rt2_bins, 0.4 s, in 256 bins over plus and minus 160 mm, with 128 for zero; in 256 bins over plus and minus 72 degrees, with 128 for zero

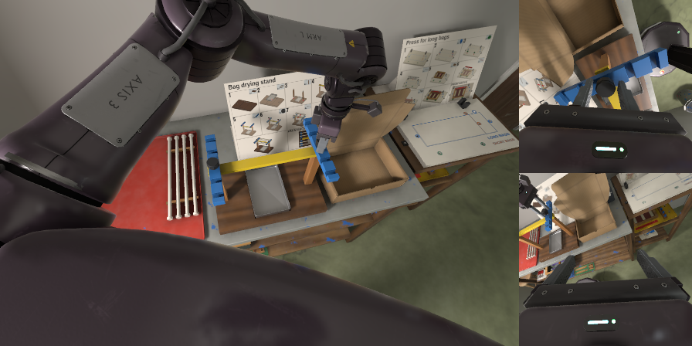R 320 -525 404, 64 42 -64, 33 -91 -26, 110. L 559 -31 270, 0 0 -100, -100 0 0, 43. Base. Head 17 60. Camera 118 16 806, 47 15 -87, 30 -96 0

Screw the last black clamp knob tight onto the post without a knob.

0 128 128 128 128 128 128 0 128 128 128 128 128 218 155 128 128 128 128 128
